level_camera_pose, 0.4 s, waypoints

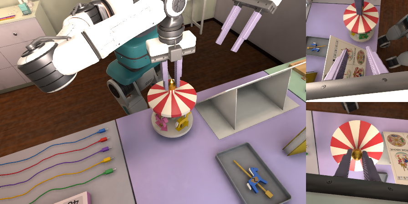R 26 397 427, 0 100 0, 96 0 27, 29. L 218 317 517, -45 84 -30, -56 0 83, 52. Base. Camera 629, -7 75 66, 100 9 0
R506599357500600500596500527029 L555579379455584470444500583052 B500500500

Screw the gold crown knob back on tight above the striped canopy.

R506601357500600500584500446000
